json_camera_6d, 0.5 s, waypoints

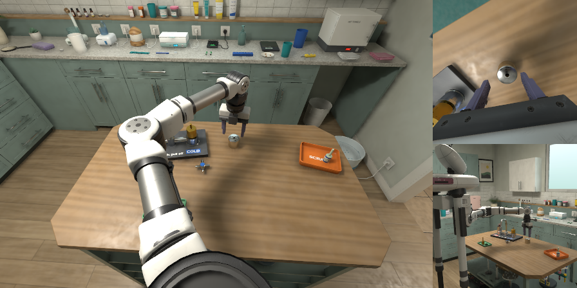R 70 -50 791, 1 69 72, 97 17 -17, 66. Base. Head -4 46. Camera 1457, 0 -70 -72
{"arm": {"position": [0.070, -0.050, 0.791], "rotation": [0.244, -0.700, 0.671, 0.970, 0.171, -0.174], "gripper": 0.066}, "base": [0.000, 0.000, 0.000], "head": [-0.078, 0.798]}

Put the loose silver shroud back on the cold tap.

{"arm": {"position": [0.076, -0.023, 0.818], "rotation": [0.244, -0.700, 0.671, 0.970, 0.170, -0.174], "gripper": 0.066}, "base": [0.000, 0.000, 0.000], "head": [-0.078, 0.798]}
